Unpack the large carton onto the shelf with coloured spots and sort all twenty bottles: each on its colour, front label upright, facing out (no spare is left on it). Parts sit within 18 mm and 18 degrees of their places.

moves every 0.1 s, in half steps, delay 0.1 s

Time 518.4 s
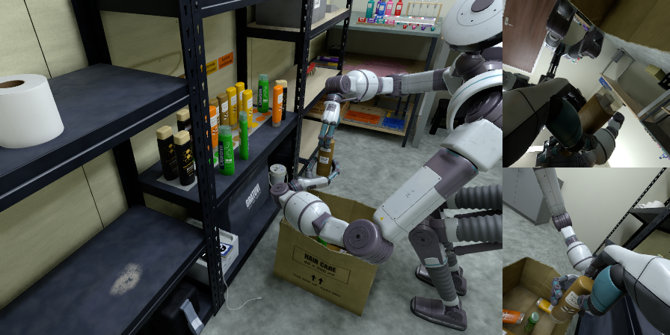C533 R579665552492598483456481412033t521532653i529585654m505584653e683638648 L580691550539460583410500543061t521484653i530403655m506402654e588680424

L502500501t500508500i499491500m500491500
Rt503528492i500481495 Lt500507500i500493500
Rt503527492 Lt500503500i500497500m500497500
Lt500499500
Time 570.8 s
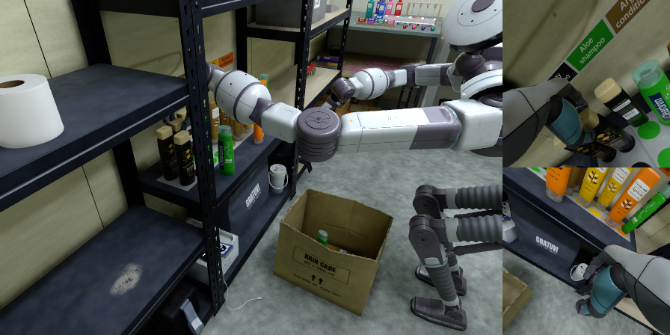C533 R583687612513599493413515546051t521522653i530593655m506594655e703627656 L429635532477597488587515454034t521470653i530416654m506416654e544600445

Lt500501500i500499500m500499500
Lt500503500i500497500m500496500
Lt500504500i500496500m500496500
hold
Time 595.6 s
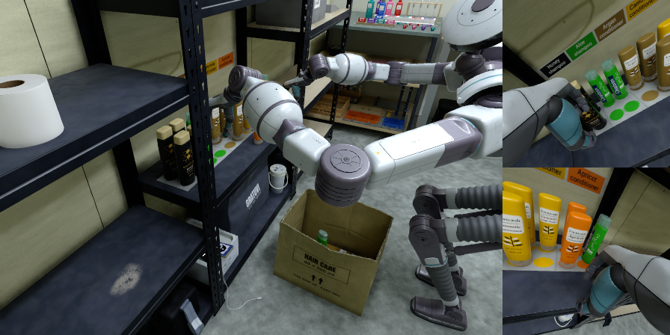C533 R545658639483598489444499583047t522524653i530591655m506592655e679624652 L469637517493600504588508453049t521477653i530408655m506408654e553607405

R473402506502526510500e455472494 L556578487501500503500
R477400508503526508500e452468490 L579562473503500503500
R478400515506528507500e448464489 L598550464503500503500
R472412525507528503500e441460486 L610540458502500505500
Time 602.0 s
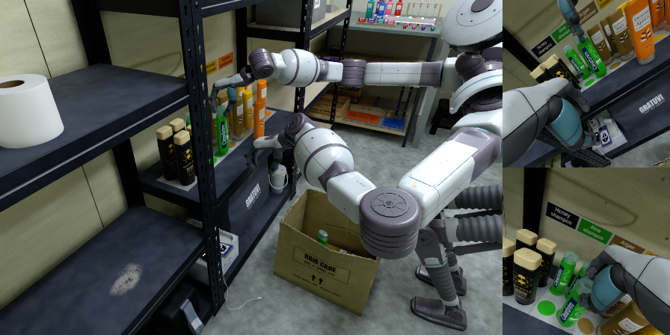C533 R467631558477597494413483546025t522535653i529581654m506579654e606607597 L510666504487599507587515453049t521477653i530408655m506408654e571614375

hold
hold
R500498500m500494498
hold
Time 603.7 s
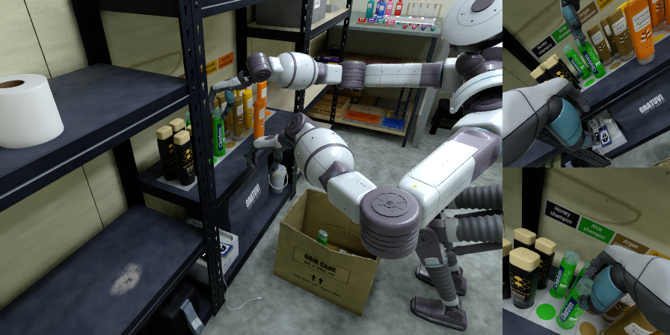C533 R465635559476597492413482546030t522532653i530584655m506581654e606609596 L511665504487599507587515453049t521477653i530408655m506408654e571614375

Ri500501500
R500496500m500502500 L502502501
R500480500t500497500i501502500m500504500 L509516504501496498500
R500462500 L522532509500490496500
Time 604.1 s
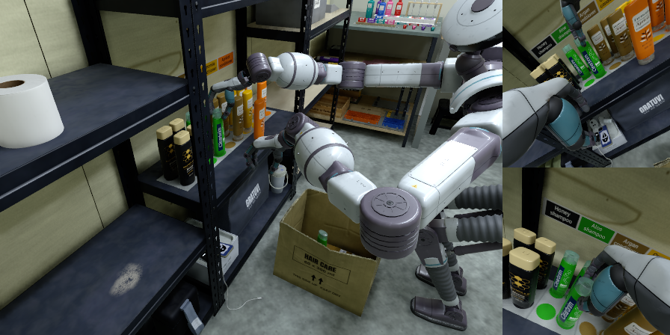C533 R465634559476597492413482546037t522529653i529587655m506586654e606609596 L511665504487599507587515453049t521477653i530408655m506408654e571614375

R500456500t500498500 L537556516501484494500
R507462499 L550574521501480492500t500499500
R530474502501500498500e512488527 L560592523502476490500
R556484502503498497500e525498548 L567600527503474488500
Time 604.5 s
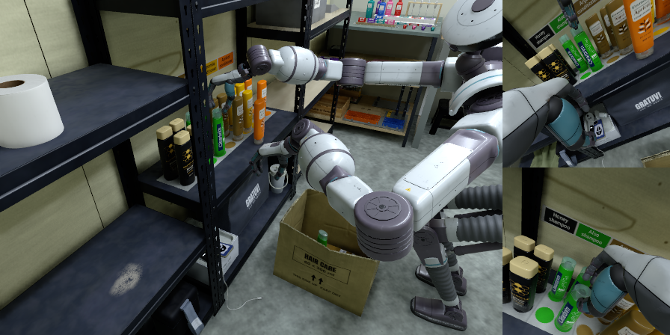C533 R466627559476597492413482546042t521527653i530589655m506589654e606605596 L518676506490599507592511463048t521476653i530408655m506408654e570621379

R584498508504498495500e540512565 L571604528503472488500
R603508507503498493500e550520571 L571602528503470488500
R618520509502498490500e558524577 L569602527502470490500
R625528508502496490500e564528575 L571602526502472490500
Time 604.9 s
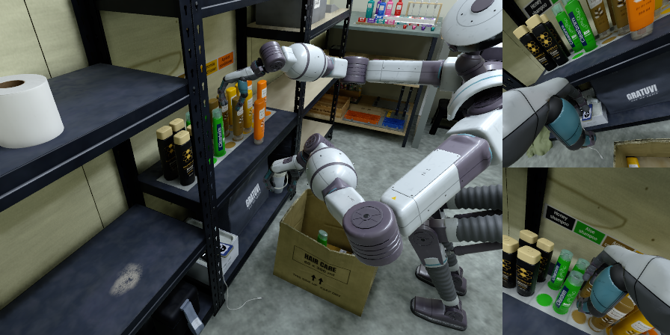C533 R481625560478597495412482544042t521527653i530589655m506589654e613607608 L532697512498600508598504482048t521476653i530408655m506408654e570634387

R629540509503496488500e567530572 L571602526504472491500
R626544511501496487500e567528566 L571600526506470492500
R614550512501498487500e561530555 L572602524505470493500
R603550518501498487500e561528550 L572600524505470493500
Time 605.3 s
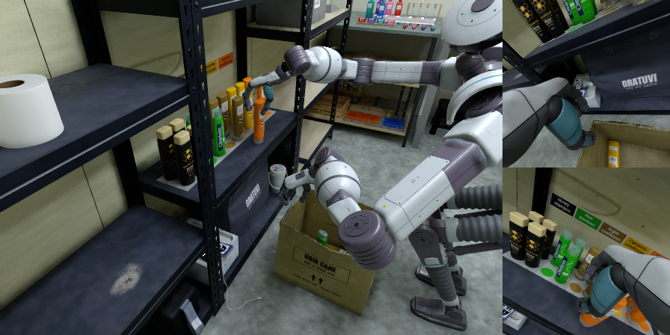C533 R507632562483599496410486542042t521527653i530589655m506589654e627613624 L547718518503599512600497503048t521476653i530408655m506408654e573650397

R597558527499498487500e567528551 L574600525505470493500
R598564535499498487500e572528550 L574600525505468493500
R596568545499500487500e581530550 L574600525507468494500e549576547
R594572555497502486500e588530549 L576600526507468494500e555574545
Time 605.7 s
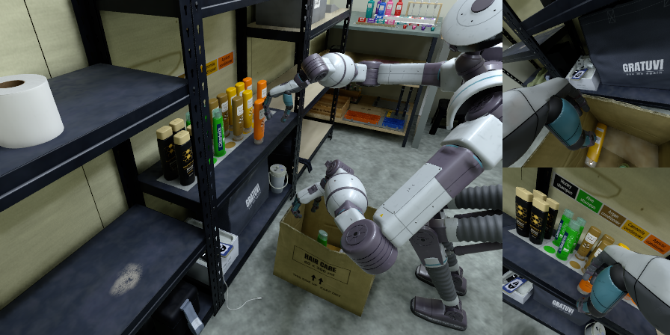C533 R528644567490599496409493541042t521527653i530589655m506589654e641619634 L562738523504598517596491525048t521476653i530408655m506408654e581667406

R590572565497502488500e594524549 L577598524508470497500e559572545
R587572570498502488500e597520548 L575596523508470497500e562568544
R585570576498502488500e599516543 L563582520505474498500e558558538
R582568579498502488500e599510538 L551566518505478498500e549544532
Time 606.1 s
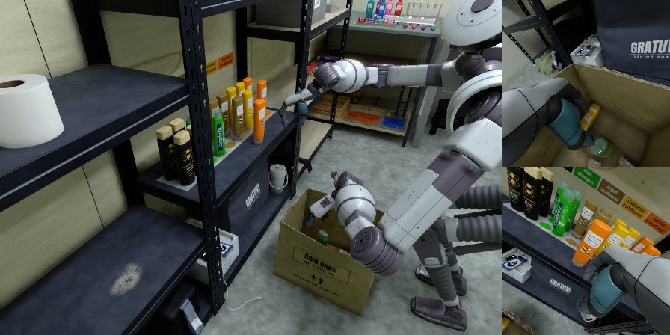C533 R547658580498600495409500542042t521527653i530589655m506589654e660624645 L578759528504597523588486545048t521476653i530408655m506408654e593682416

R582568579497504488500e601506534 L537546511503484499500
R580566578498504488500e598502529 L524528506503490499500
R581566576498504488500e599500527
R581566576498502488500e597496522 L503504499
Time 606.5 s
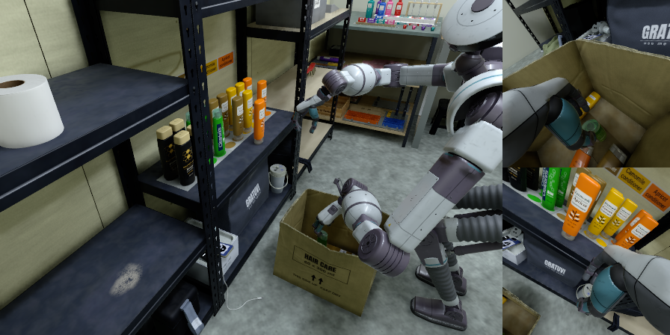C533 R564672596505600494411508544042t521527653i530589655m506589654e681626652 L586769531502596526582484555048t521476653i530408655m506408654e600689421

R572560566499502491500e584494517
R559546551501502494500
R540532533501502494500
R524520519500502496500
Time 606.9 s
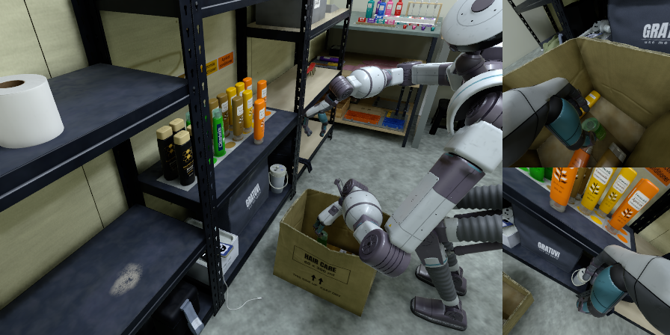C533 R579684609511599493412513546042t521527653i530589655m506589654e699625656 L587770531502596526582483555048t521476653i530408655m506408654e601689421

R509510508
hold
R500498500
hold
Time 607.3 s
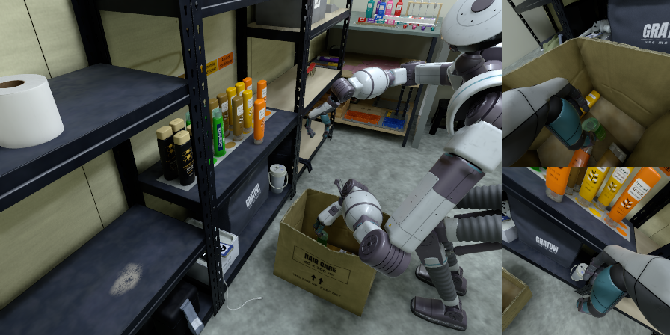C533 R583687612513599493413515546042t521527653i530589655m506589654e702625656 L586770531502596526582483555048t521476653i530408655m506408654e601689421

hold
hold
L499522502
L499542502500498500500
L500550500
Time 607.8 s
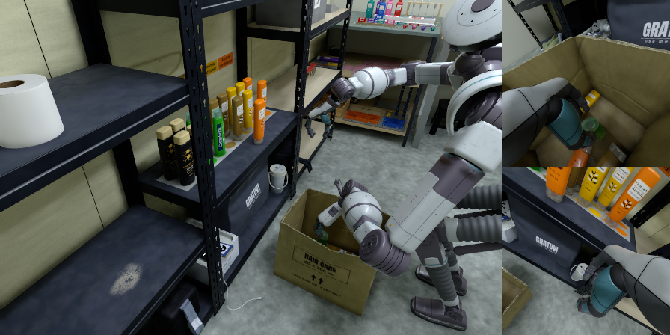C533 R583687612513599493413515546042t521527653i530589655m506589654e702625656 L586772532502596526582483555048t521476653i530408655m506408654e601689421

L500542500t500498500i500501500m500502500e509506510
L500534500t500495500i500505500m500505500e503504508
L500526500t500494500i500506500m500506500e504504506
L501516498t500492500i500508500m500508500
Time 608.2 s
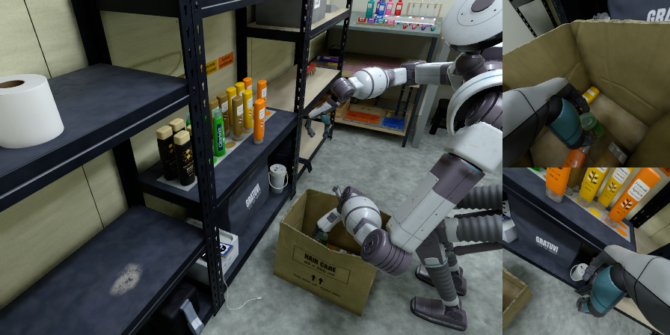C533 R583687612513599493413515546042t521527653i530589655m506589654e702625656 L586781532502596526581483556042t521473653i530411655m506411654e603691423

Lt500490500i500509500m500509500
Li500505500m500505500
Lt500501500i500502500m499500500
Lt501489497i499507498m500504498
Lt502476492i499516495m500508496
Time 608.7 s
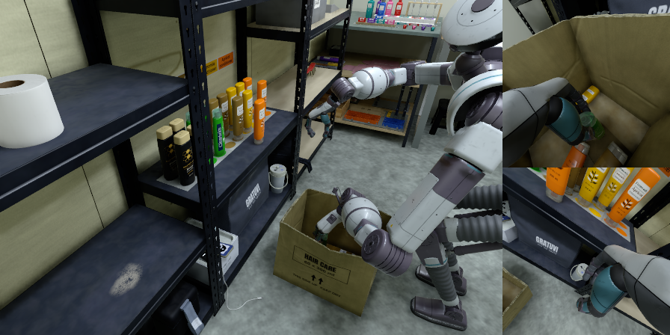C533 R583687612513599493413515546042t521527653i530589655m506589654e702625656 L586782531502596526581483556029t521467654i530417655m506417655e604692423

Lt504466487i499522492m501512495
L500496500t504468488m501511496
L498484499t504468488i500522492m501512496
L496468500500502500500
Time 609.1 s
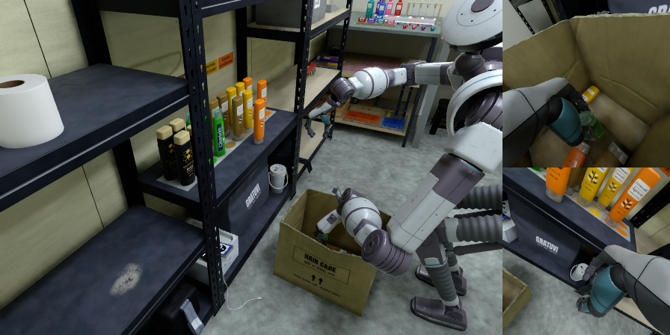C533 R583687612513599493413515546042t521527653i530589655m506589654e702625656 L586782531502596526581483556025t521463652i530418654m506418654e604692423

L485448500499506497500e475482487
L472430499499510493500e460470481
L452404499498514488500e446456475
L442386499499520487500e436444471
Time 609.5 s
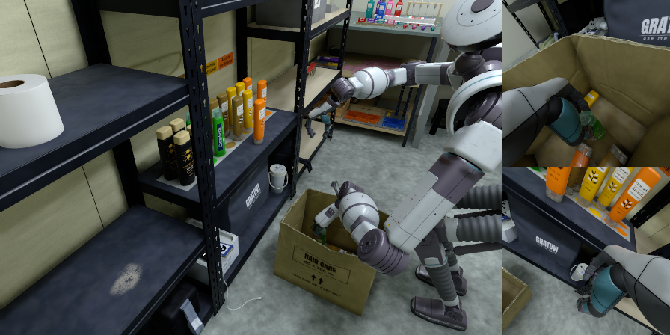C533 R583687612513599493413515546042t521527653i530589655m506589654e702625656 L583770531506597526583481552025t521463652i531419654m506418654e600688421

L435376498499522487500e429436472
L435376498497524488500e431436477
L433378499497524488500e435436483
L433378499497524488500e438434487
